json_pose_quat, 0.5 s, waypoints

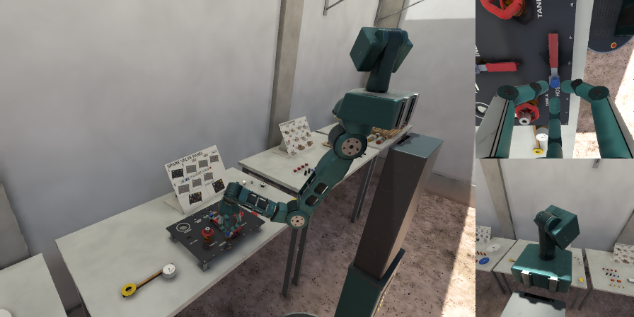R 434 207 133, 1 0 -100, -87 50 -1, 24, tips 0 -20 152, 17 10 152, -17 10 152. Base. Camera -239 830 899, 65 -64 -42, -69 -72 4
{"arm": {"position": [0.434, 0.207, 0.133], "rotation": [0.002, -0.502, 0.865, -0.002], "gripper": 0.024, "thumb": [0.000, -0.020, 0.152], "index": [0.017, 0.010, 0.152], "middle": [-0.017, 0.010, 0.152]}, "base": [0.000, 0.000, 0.000]}

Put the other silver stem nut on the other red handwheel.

{"arm": {"position": [0.434, 0.207, 0.144], "rotation": [0.001, -0.502, 0.865, -0.002], "gripper": 0.025, "thumb": [0.000, -0.021, 0.153], "index": [0.018, 0.010, 0.152], "middle": [-0.018, 0.011, 0.152]}}
